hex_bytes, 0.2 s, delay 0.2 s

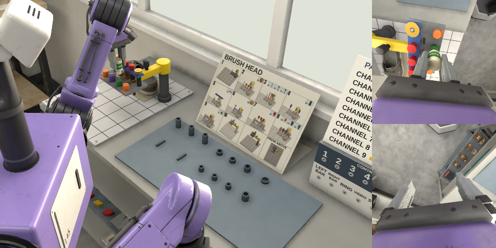R -5 667 403, 0 100 0, 3 0 100, 94. L -241 719 1284, 1 100 -1, -74 0 -67, 28. Base. Camera 1001, 0 61 79, 100 0 0

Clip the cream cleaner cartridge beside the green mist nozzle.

8008008008008008000007FF80280B800800800FE2800800800
